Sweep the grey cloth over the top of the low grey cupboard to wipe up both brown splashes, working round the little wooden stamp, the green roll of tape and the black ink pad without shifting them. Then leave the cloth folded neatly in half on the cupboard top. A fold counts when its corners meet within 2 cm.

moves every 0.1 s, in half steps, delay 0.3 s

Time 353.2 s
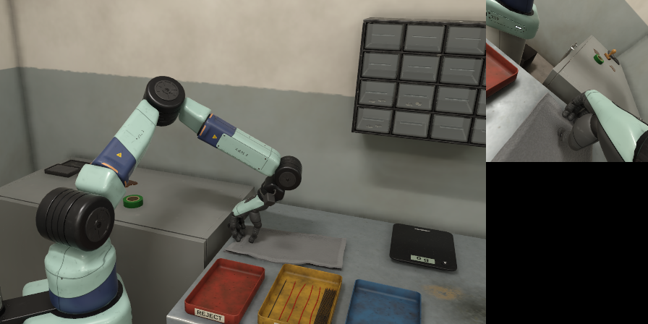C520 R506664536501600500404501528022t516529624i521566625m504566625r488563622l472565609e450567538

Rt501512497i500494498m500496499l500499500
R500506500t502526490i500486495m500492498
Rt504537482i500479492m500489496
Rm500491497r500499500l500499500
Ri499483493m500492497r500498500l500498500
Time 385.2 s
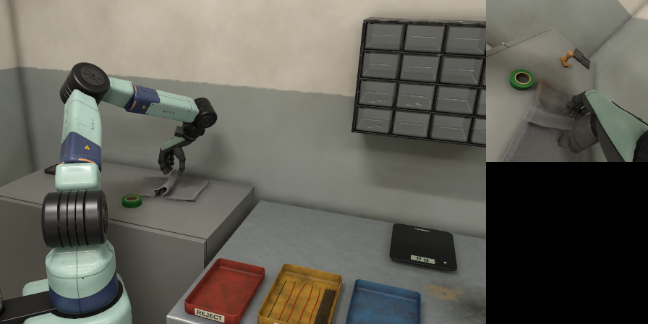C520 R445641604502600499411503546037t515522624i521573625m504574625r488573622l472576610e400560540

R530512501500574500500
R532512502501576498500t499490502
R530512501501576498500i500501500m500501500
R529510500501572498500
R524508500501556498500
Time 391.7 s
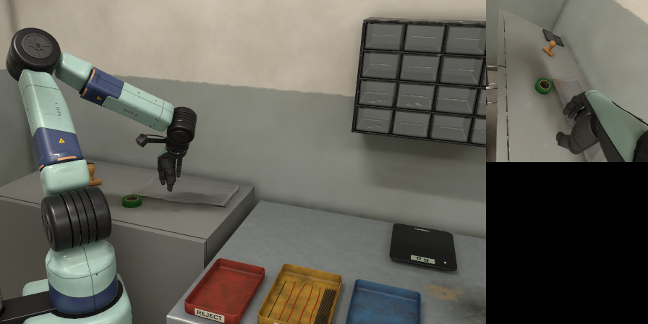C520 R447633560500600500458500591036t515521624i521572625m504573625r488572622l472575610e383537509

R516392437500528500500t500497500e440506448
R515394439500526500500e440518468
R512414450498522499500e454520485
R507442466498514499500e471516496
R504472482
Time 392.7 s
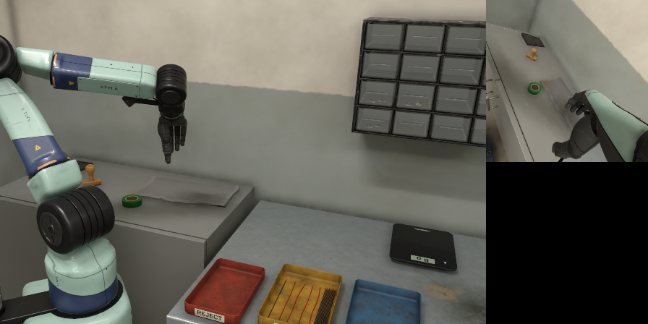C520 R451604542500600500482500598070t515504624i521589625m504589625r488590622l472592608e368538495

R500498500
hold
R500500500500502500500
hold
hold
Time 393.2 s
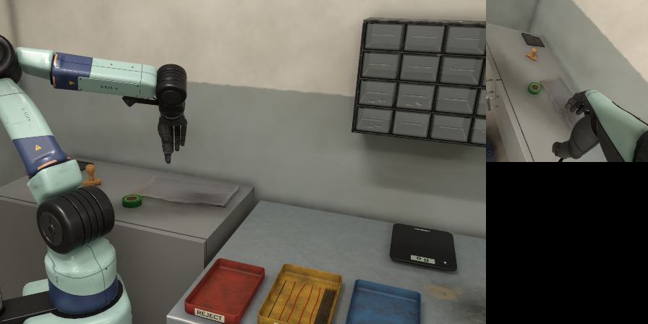C520 R451603542500600500482500598070t515504624i521589625m504589625r488590622l472592608e368538495

hold
hold
hold
hold
hold
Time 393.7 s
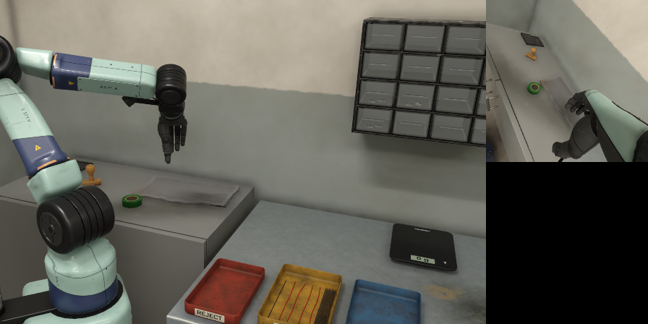C520 R451604542500600500483500599070t515504624i521589625m504589625r488590622l472592608e368538495

hold
hold
hold
hold
hold
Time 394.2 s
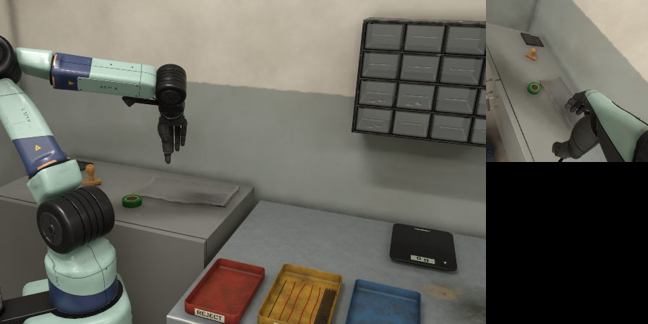C520 R451604542500600500483500599070t515504624i521589625m504589625r488590622l472592608e368538495

done
